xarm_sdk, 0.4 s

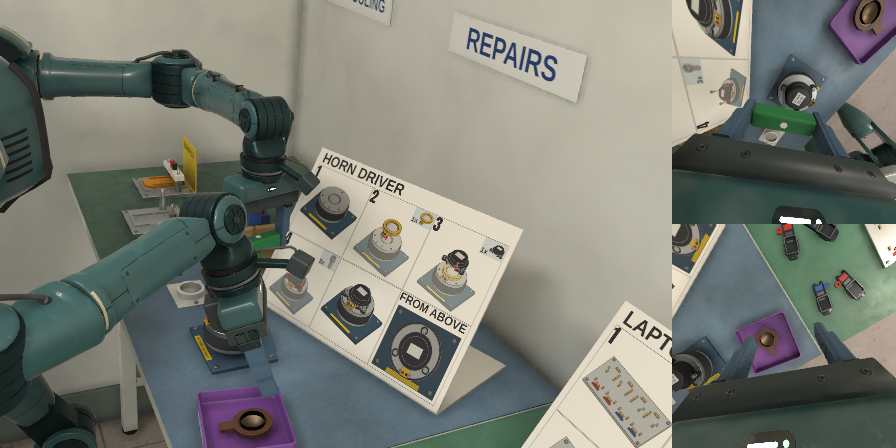R 442 -335 147, 33 -9 -94, -15 -99 4, 80. L 469 -70 178, -1 0 -100, -87 -49 1, 75. Base. Camera 293 -1089 707, 25 87 -42, 97 -24 9
right.set_servo_cartesian([442.2, -334.9, 147.2, 177.3, -20.0, -7.6])
right.set_gripper_position(619)
left.set_servo_cartesian([469.4, -69.6, 177.7, 179.6, 0.0, -60.9])
left.set_gripper_position(583)
base.move(0.0, 0.0, 0.0)

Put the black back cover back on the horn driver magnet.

right.set_servo_cartesian([442.0, -334.8, 147.3, 177.3, -20.0, -7.6])
left.set_servo_cartesian([468.8, -69.9, 180.2, 179.5, 0.0, -27.2])
left.set_gripper_position(507)
base.move(-0.1, -0.1, 0.0)
